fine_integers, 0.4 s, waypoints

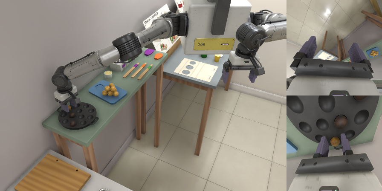R 358 -734 976, 0 0 -100, 80 -60 0, 37. L 493 -12 1230, 0 0 -100, 0 -100 0, 94. Base. Camera 1282 -386 1793, -77 1 -63, 1 100 0
35836,-73436,97586,28090,14064,-28,3680,49311,-1228,123038,31408,22,9,9400,0,0,0

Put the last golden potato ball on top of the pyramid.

35895,-73409,96231,28074,14068,-17,3280,49323,-1214,123018,31410,22,11,9400,-3,4,-1
